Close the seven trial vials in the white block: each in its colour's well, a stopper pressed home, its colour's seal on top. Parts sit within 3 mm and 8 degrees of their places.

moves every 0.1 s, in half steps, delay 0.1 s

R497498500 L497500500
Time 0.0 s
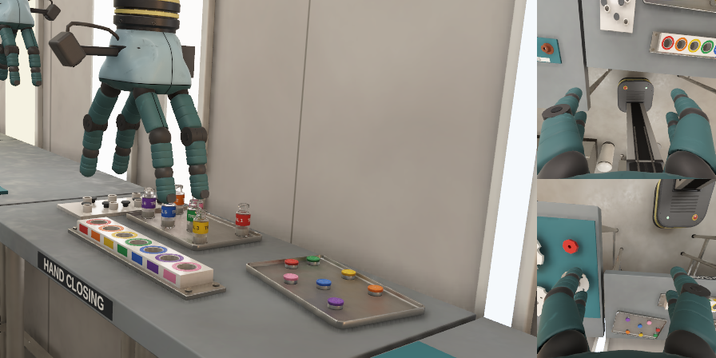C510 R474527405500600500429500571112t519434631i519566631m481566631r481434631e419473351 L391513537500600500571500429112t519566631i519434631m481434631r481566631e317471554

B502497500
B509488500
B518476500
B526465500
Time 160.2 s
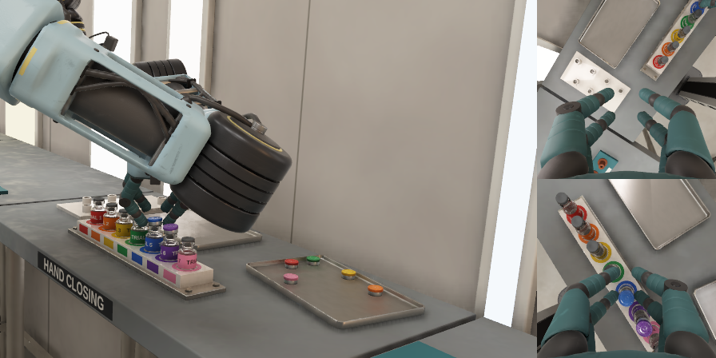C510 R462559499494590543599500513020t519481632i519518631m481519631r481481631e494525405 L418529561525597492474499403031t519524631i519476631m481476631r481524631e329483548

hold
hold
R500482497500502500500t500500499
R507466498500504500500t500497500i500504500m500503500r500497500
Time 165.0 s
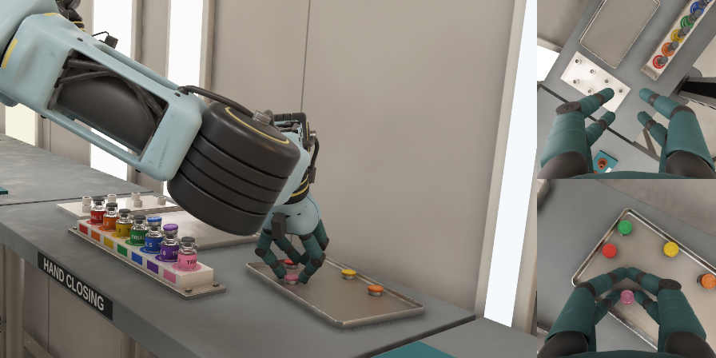C510 R517573488517590540593500462000t519494630i519507630m481518631r481484631e496522390 L418529561525597492474499403031t519524631i519476631m481476631r481524631e329483548

R462428491
R435420484
R407426478
R389436475
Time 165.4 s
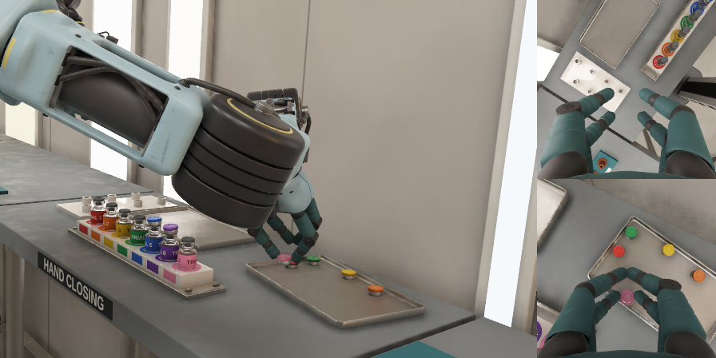C510 R511562487517590541592500462000t519494630i519507630m481518631r481484631e497519388 L418529561525597492474499403031t519524631i519476631m481476631r481524631e329483548

R379448472
R371462472e500496500
R376476473
R389492475
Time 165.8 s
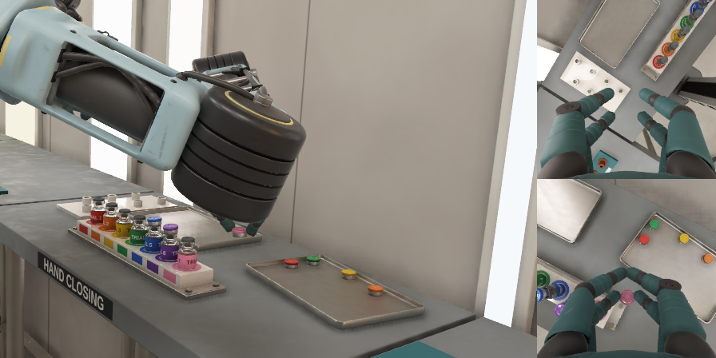C510 R492554483517590541592500462000t519494630i519507630m481518631r481484631e497518387 L418529561525597492474499403031t519524631i519476631m481476631r481524631e329483548

R417504481
R450512487
R475512494
hold
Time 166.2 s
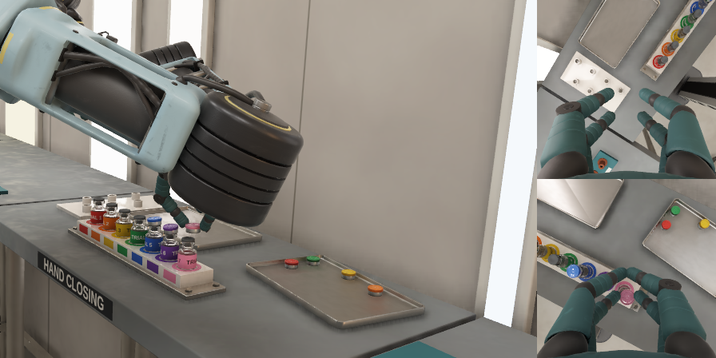C510 R479555481517590541592500462000t519494630i519507630m481518631r481484631e496520388 L418529561525597492474499403031t519524631i519476631m481476631r481524631e330483548

hold
hold
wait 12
R501500498
R503502500
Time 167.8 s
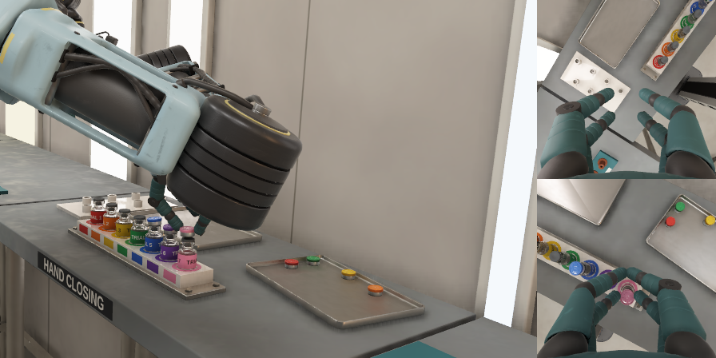C510 R479556481516590541593500462000t519494630i519507630m481518631r481484631e496520388 L418529561525597492474499403031t519524631i519476631m481476631r481524631e329483548

R503506500
R500510500
R498512499
R498512499
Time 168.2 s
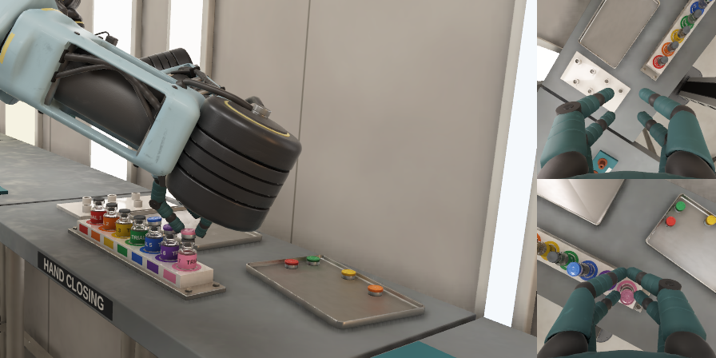C510 R479557481516590541593500462000t519494630i519507630m481518631r481484631e496521388 L418529561525597492474499403031t519524631i519476631m481476631r481524631e329483548

R500510497
R500510497
R500510497t500498500i500501499m500496499r500503499
Rt500491501i500508501m500499500r500499500
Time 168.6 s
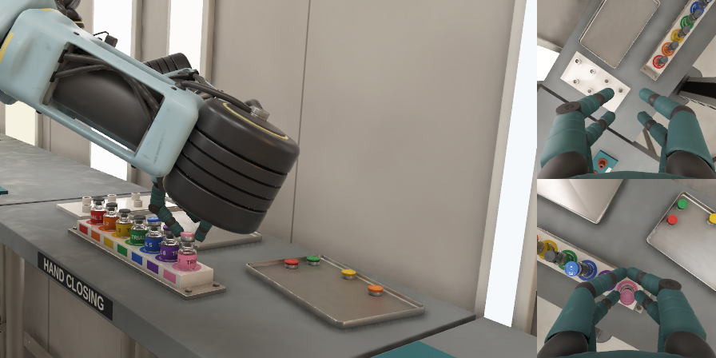C510 R479558481516590540593500462000t519494630i519507630m481518631r481484631e495521387 L418529561525596492474499403031t519524631i519476631m481476631r481524631e329483548

Rt500487501i500512501m500502500r500497500
Rt500489501i500511501r500497500
Rm500502500r500497500
Rm500501500r500499500
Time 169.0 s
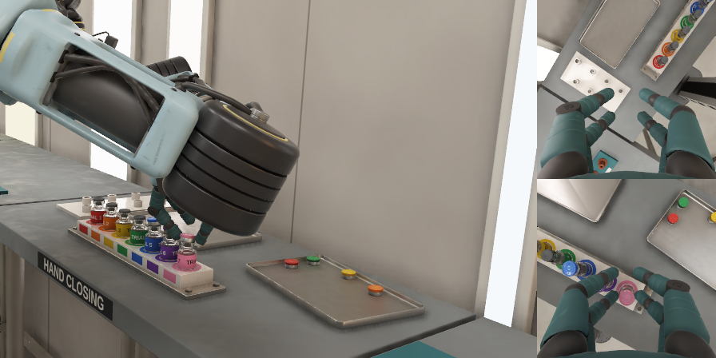C510 R479559481516590540593500462021t519481631i519518631m481520631r481480631e495521387 L418529561525597492474499403031t519524631i519476631m481476631r481524631e330483548

hold
Ri500501500
R501490498500502500500
R504474498
R521458498500508500500t500496500i500504500m500503500r500497500
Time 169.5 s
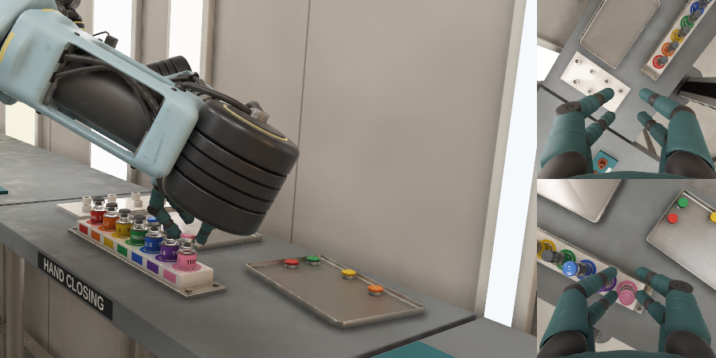C510 R479558481517590540592500461023t519480632i519520631m481520631r481480631e495521387 L418529561525597492474499403031t519524631i519476631m481476631r481524631e329483548

R553448499500514500500
R586454499500520500500i500503500
R613468499500524500500
R627484500500526500500
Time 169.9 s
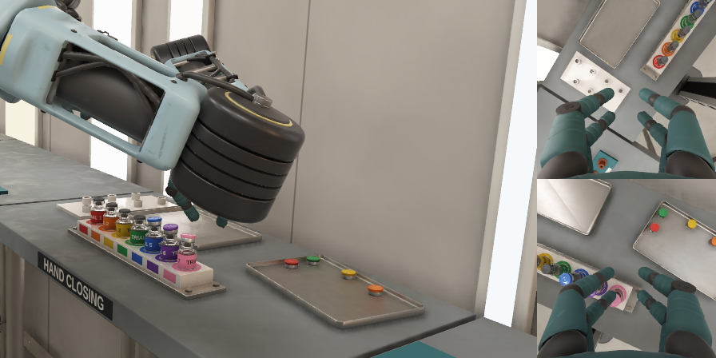C510 R490551481520590539588500453031t519477632i519523631m481523631r481477631e497517387 L418529561525596492474499403031t519524631i519476631m481476631r481524631e329483548

R633498499500528500500e506482495
R636508499501528498500
R636516499501528498500
R634524497500528497500
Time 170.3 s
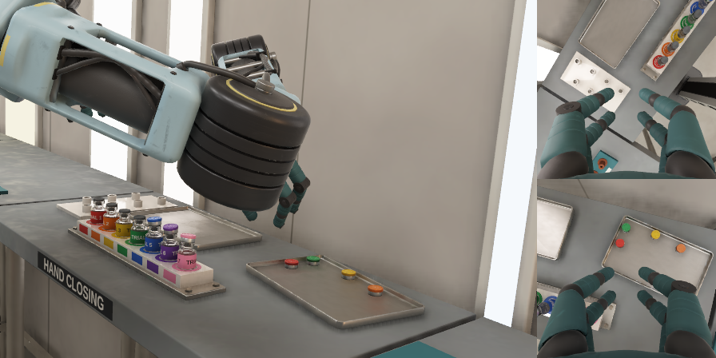C510 R512551481525590535580501441031t519476632i519523631m481523631r481477631e497515386 L418529561525597492474499403031t519524631i519476631m481476631r481524631e329483548

R634530497500528497500
R631536498500526497500
R630542497501526498500
R618550498501526498500
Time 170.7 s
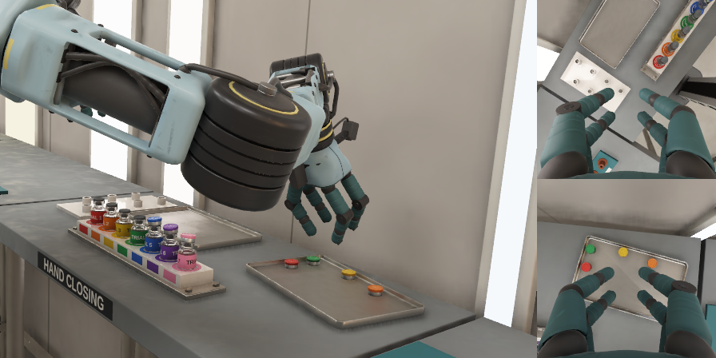C510 R533557481530590531571501430031t519476632i519523631m481523631r481477631e498516390 L418529561525597492474499403031t519524631i519476631m481476631r481524631e329483548

R604558497501524496500
R578556498501520496500
R547550497501514496500
R521536498
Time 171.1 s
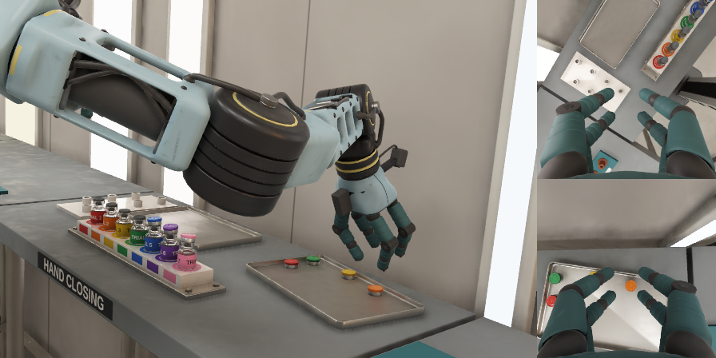C510 R548565481534590527562500422031t519476632i519523631m481523631r481477631e497519396 L418529561525597492474499403031t519524631i519476631m481476631r481524631e329483548

hold
hold
hold
hold
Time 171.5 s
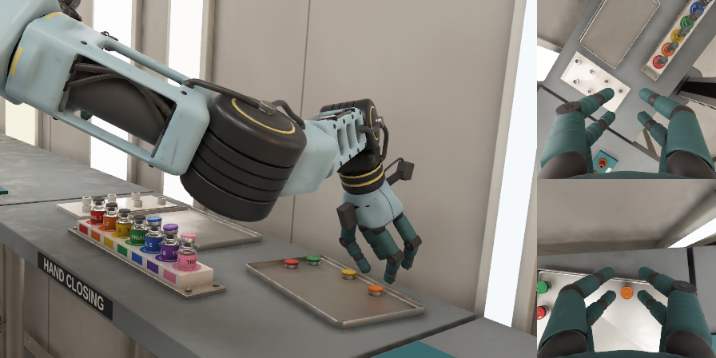C510 R549568481535590527561500421031t519476632i519523631m481523631r481477631e497520396 L418529561525597492474499403031t519524631i519476631m481476631r481524631e329483548

hold
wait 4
R498510499
R497520498
R497526498
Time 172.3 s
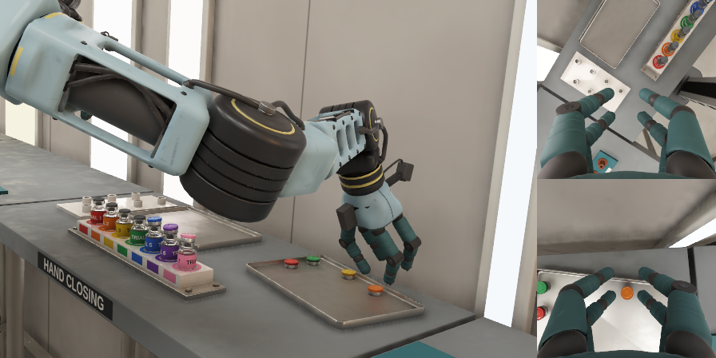C510 R549569481535590527561500421031t519476632i519523631m481523631r481477631e497520396 L418529561525597492474499403031t519524631i519476631m481476631r481524631e329483548

R500526497
R500520497
R500514497t500506500i500495500m500495500r500505500
hold
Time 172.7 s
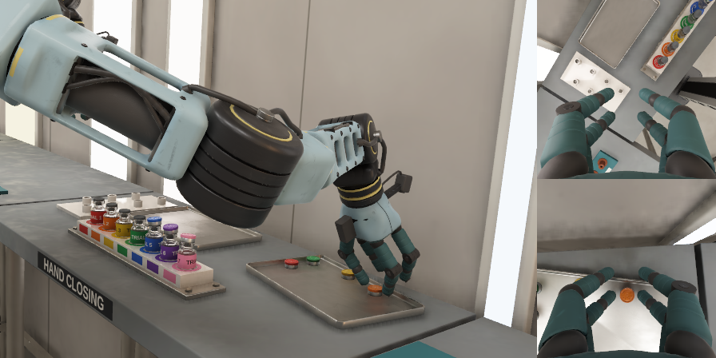C510 R549573481535590527561500421029t519477632i519523631m481523631r481477631e496522396 L418529561525597492474499403031t519524631i519476631m481476631r481524631e329483548

R498504499t500506500i500495500m500495500r500505500
Rt500506500i500494500m500495500r500505500
Rt500506500i500495500m500495500r500505500
Rt500506500i500495500m500495500r500505500
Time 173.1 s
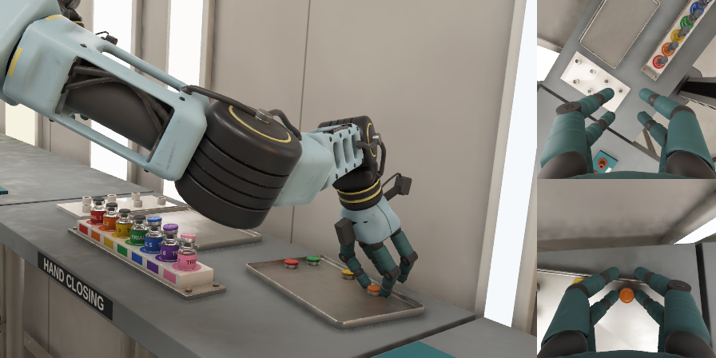C510 R548573481535590527561500421014t519486632i519516631m481519631r481482631e496522396 L418529560525596492474499403031t519524631i519476631m481476631r481524631e329483548

Rt500506500i500494500m500500499r500499500
Rt500506500i500495500r500499500
Rt500506500i500494500
Rt500505500i500494500
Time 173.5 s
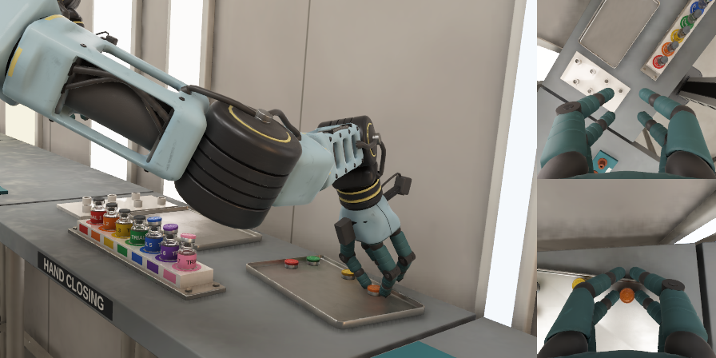C510 R548573481535590527561500421001t519493632i519510631m481519631r481483631e496522397 L418529561525597492474499403031t519524631i519476631m481476631r481524631e329483548

Ri500494500m500500501r500499500
Rt500503498i500497498m500497499r500503499
Rt500504497i500496497m500495498r500505498
Rt500504498i500496497m500495499
